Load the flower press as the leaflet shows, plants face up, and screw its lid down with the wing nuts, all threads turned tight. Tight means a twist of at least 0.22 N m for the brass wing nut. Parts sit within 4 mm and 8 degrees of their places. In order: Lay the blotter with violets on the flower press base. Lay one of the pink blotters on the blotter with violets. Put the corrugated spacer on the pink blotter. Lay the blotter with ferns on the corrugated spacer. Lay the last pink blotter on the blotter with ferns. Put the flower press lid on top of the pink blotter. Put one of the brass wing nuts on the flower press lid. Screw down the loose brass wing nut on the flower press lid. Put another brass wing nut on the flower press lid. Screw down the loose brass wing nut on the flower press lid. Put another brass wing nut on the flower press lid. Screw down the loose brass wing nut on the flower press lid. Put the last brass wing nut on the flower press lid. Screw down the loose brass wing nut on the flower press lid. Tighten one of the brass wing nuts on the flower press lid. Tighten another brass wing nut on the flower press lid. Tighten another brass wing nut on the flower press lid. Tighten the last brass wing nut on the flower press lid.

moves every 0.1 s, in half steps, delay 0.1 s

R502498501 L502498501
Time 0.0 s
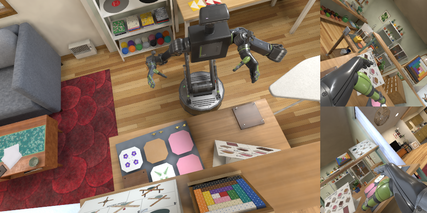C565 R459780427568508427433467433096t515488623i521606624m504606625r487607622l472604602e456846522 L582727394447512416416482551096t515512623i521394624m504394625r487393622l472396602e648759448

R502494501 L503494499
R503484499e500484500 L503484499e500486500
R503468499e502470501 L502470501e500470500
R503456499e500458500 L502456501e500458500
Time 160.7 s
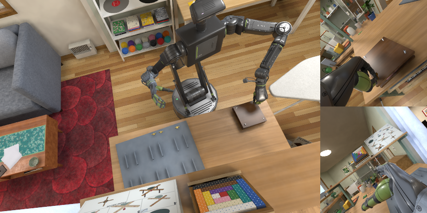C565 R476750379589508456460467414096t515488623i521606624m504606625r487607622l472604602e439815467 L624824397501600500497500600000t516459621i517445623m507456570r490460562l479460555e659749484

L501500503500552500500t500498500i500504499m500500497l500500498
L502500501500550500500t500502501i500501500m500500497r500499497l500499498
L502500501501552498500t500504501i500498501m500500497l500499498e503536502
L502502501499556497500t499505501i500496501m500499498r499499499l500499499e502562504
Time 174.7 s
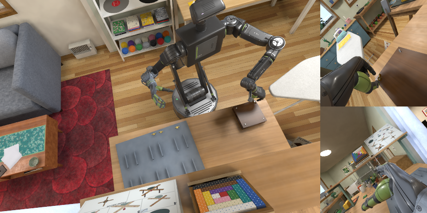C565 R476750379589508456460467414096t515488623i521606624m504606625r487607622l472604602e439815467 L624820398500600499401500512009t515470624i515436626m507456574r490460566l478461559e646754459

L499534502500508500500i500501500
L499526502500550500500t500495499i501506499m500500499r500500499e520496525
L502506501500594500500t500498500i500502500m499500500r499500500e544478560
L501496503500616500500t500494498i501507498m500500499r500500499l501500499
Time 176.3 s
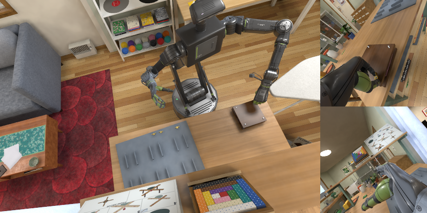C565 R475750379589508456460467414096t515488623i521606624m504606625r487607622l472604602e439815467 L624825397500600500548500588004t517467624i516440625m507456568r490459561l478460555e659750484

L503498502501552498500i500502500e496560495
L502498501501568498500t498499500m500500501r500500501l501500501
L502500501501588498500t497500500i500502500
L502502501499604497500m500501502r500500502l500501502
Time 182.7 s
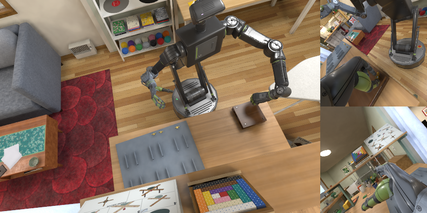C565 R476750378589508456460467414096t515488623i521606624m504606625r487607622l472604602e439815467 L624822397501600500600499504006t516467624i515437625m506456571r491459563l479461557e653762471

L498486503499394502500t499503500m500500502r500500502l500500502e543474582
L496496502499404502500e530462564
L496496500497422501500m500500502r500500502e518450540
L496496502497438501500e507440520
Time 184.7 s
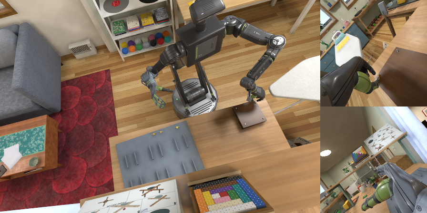C565 R475750378589508456460467414096t515488623i521606624m504606625r487607622l472604602e439815467 L624820397501600500401501514009t516470624i515436625m506456574r491460566l478461559e645751459

hold
hold
L500500500
L501516503
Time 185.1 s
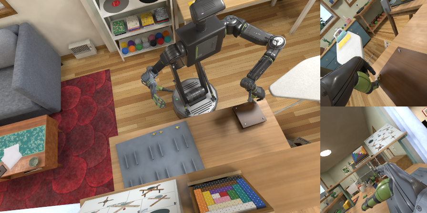C565 R476750379589508456460467414096t515488623i521606624m504606625r487607622l472604602e439815467 L624820398500600500401500512009t516470624i515436625m506456574r491460566l478461559e645751458

L501532503500508500500
L501526503500550500500t500492498i501508498m500500499r499500499e522498526
L501508503500594500500t499498500i500503500m500500501r499500500e546480561
L502496504500616500500t501489497i502511497m500500499r500500499l501500499e554476582
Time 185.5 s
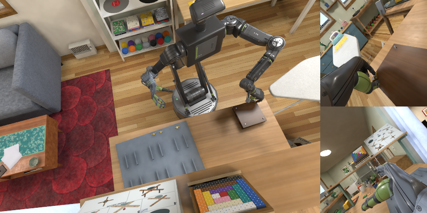C565 R475750378589508456460468414096t515488623i521606624m504606625r487607622l472604602e439815467 L624825397500600500407500536004t516467623i516439624m507456573r490460565l478461559e649751464

L500496504498620499500t502480493i504520492m500500497r500500497l501500497
L498496503498616499500t501478492i504521491e542484584
L499496502499608502500t500483494i503519493m500500497r500500497e528476567
L499498502499588502500t500487496i501516494m500500497r500500497l501499498e514468540
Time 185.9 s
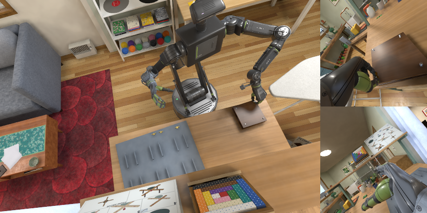C565 R476750379589508456460467414096t515488623i521606624m504606625r487607622l472604602e439815467 L624825398501600500456500590000t516463623i517441624m507456571r490460563l479461557e657748477

L499500502499564502500t500494498i500508497m500500497l501499498
L498502503500550500500t500498499i500503498m500500497r500500497l500500498
L501502503500544500500t500502500i500500499m500500497r500499497l500500498e497476498
L501502503500542500500t500504501i500498501m500500497l500500498
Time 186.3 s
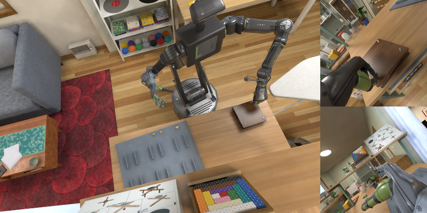C565 R476750379589508456460467414096t515488623i521606624m504606625r487607622l472604602e439815467 L624825397501600500512500599000t516459622i517445623m507456567r490460560l479460554e658741482

L502500501500542500500t499506502i499497502l500499499e500498500
L502502501500544500500m499500500r500498500e506532506
L502502501500546500500m500500501r500499501l500500501e511556513
L503502502500546500500i500499500m500500503r500500502l500500502e509564512
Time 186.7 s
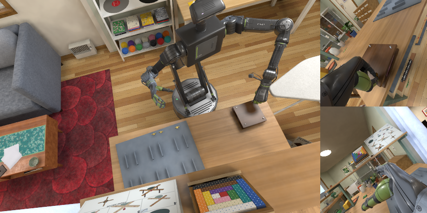C565 R476750379589508456460467414096t515488623i521606624m504606625r487607622l472604602e439815467 L624825397500600500539500592000t517461622i516443625m506456565r490459558l479459553e658742482

Re499502497 L505504503500546500500m500500503r500501503l500501502e504564505
L505502503501550498500m500500503l501501503e498564499
L503504502501568498500m500500503r500500503e488564477
L504504500503588499500t497505502m500500503l500500502
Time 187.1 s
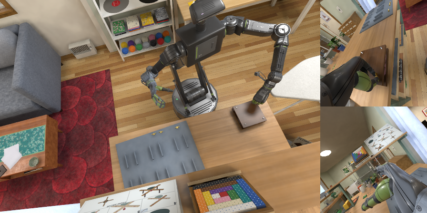C565 R475750379589508456460467414096t515488623i521606624m504606625r487607622l472604602e439815467 L624824397501600500569500573000t518461622i516441625m506456568r490459561l479460555e659755483

L504504500503604499500i500500501r500500502
L504504500503616499500m500500502l500500501
L504504500503620499500i500501500r500500501e429510395
L503504499503622499500l501500501
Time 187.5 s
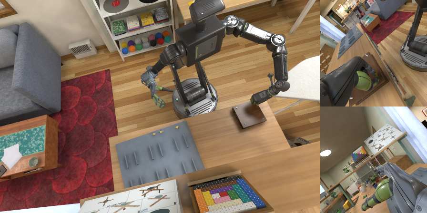C565 R475750379589508456460467414096t515488623i521606624m504606625r487607622l472604602e439815467 L624825397501600499600499497000t519460622i516439626m507456572r490459563l478461557e648763463

L502502501503590499500r500500501
L501502503502542501500m500500501l500500501
L502500504
L502500504501502498500
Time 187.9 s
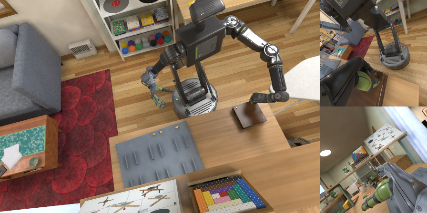C565 R475750378589508456460468414096t515488623i521606624m504606625r487607622l472604602e439815467 L624825397499600499585500448003t518465624i515438626m507456573r490459564l479461558e639763453

hold
hold
L502498501500492500500t499500500i500501500e505490503
L501494503500478500500t500501500i500499500e517492514
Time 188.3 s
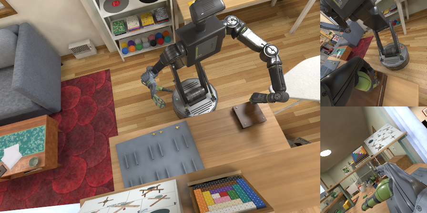C565 R475750378589508456460467414096t515488623i521606624m504606625r487607622l472604602e439815467 L624825397500600500585500448003t517465624i515438626m507456573r490459564l479461558e639763453

L501488503500464500500t500503500i500498500
L501480503499456502500t500505500i499496500
L501462503499452502500t500505500
L496438502499448502500t499501500i500500499m500500501r500500501l500500501
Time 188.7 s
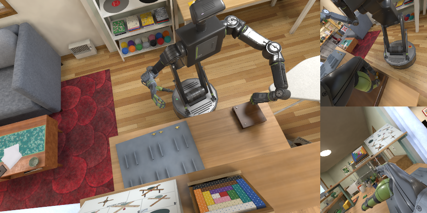C565 R476750378589508456460467414096t515488623i521606624m504606625r487607622l472604602e439815467 L624822397500600500596500473008t517469624i515436626m507456573r490459564l479461558e646761461

L484424495499446502500t498501500i500500499e537464549
L472424489500442500500e529462542
L456432480500438500500i500499500e522460531
L443438474499436502500r500501501
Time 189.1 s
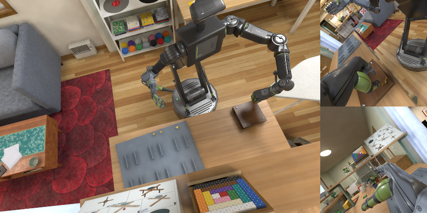C565 R476750379589508456460467414096t515488623i521606624m504606625r487607622l472604602e439815467 L620807395501600500599499515010t515470624i515435625m507456574r490459565l478461559e653753469

L441450475499436502500
L443464474499434502500
L448480477499434502500
L454488480499434502500e496454500
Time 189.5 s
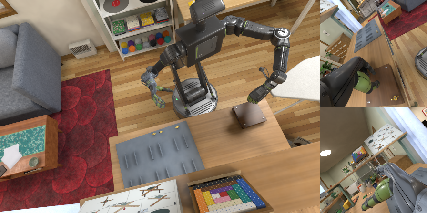C565 R476750379589508456460467414096t515488623i521606624m504606625r487607622l472604602e439815467 L609799389501600500584499554010t515471624i515435625m507456574r491460566l478461559e654748471

L455494481499436502500e489450491
L454496480499436502500e478446478
L452500479499438502500
L450502478499438502500
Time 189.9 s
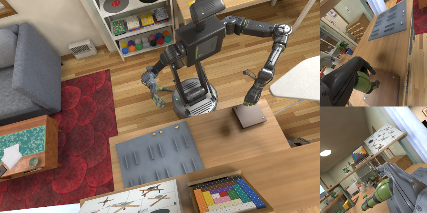C565 R476750379589508456460467414096t515488623i521606624m504606625r487607622l472604602e439815467 L598797384501600500545500589010t515471624i515435625m507456574r491460566l478461559e649735467

L451506477501436503500
L453510478499434502500
L453518478499434502500
L453524478499434502500e429500431
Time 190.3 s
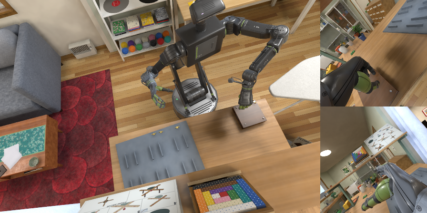C565 R475750378589508456460467414096t515488623i521606624m504606625r487607622l472604602e439815467 L588799379500600500505500600010t515471624i515435625m507456574r491460566l478461559e642731458

L451530477500434500500e416506429
L449538476500434500500e407522428
L449546476499438502500e406536435
L455546479497446501500
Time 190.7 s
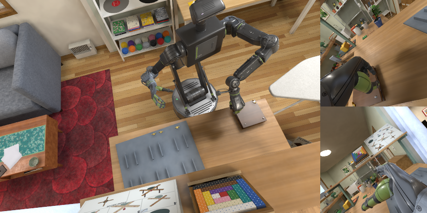C565 R475750378589508456460468414096t515488623i521606624m504606625r487607622l472604602e439815467 L578806374500600500458500591010t515471624i515435625m507456574r491460566l478461559e625734443

L465542485498454499500e429556459
L475534491500466500500e450556474
L484524495500478500500e467544486
Re498500499 L494510499500490500500e482526492
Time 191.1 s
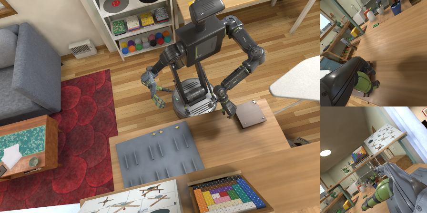C565 R475750378589508456460468414096t515488623i521606624m504606625r487607622l472604602e439816467 L569816369500600500428500570010t515471624i515435625m507456574r491460566l478461559e608746434

L497500501
hold
hold
hold
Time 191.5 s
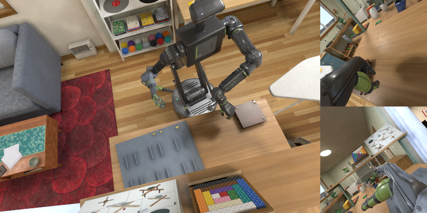C565 R476750379589508456460467414096t515488623i521606624m504606625r487607622l472604602e439815467 L568817369500600500426500568010t515471624i515435625m507456574r491460566l478461559e608747433

hold
B500499494
B501496481
B502493466
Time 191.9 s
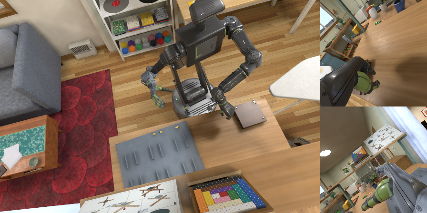C565 R474750379589508455459467415096t515488623i521606624m504606625r487607622l472604602e439815467 L566817369500600500427500569010t515471624i515435625m507456574r491460566l478461559e607747433

B503490453
B503488443
L501498503 B504487435
B504486429
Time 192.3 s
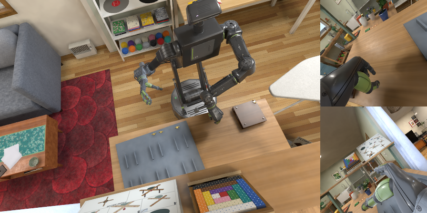C565 R450750387580508440445468423096t515488623i521606624m504606625r487607622l472604602e431815481 L540817361500600500441500580010t515471624i515435625m507456574r491460566l478461559e591747417

B504485426
B503485427
B503486430
B503488438
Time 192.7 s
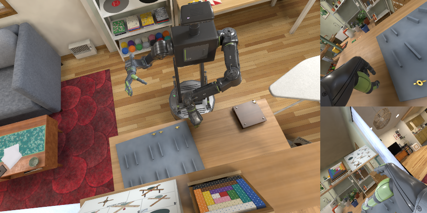C565 R427750401566508426431468435096t515488623i521606624m504606625r487607622l472604602e427815495 L509817358500600500457500590010t515471624i515435625m507456574r491460566l478461559e573747404

B503490447
B502492459
B502494472
B501497486
